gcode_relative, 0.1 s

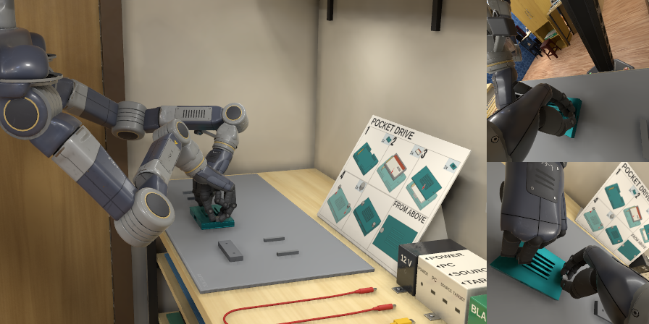R 501 -12 40, -1 0 -100, 100 -2 -1, 6, tips 13 34 124, 24 56 125, 6 54 126, -10 42 56, -22 42 51. L 501 109 40, -1 0 -100, 76 64 0, 6, tips 16 -35 124, 24 -57 125, 6 -56 125, -10 -43 56, -22 -41 51. Base. Camera 110 -1536 575, 28 93 -25, 96 -29 0

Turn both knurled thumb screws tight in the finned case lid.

T1 G91 G1 X0.7 Y0.1 Z0.1 A-0.1 B0.1 C6.2 S9.7
T1 M100 (thumb) 0.0 -1.5 0.1
T1 M100 (index) 0.2 1.3 0.0
T1 M100 (middle) 0.0 1.3 0.1
T2 G91 G1 X-0.2 Y-0.2 Z-0.5 A-0.1 B-0.2 C6.2 S10.1
T2 M100 (thumb) 0.0 1.6 -0.1
T2 M100 (index) -0.1 -1.4 0.0
T2 M100 (middle) 0.0 -1.7 0.0
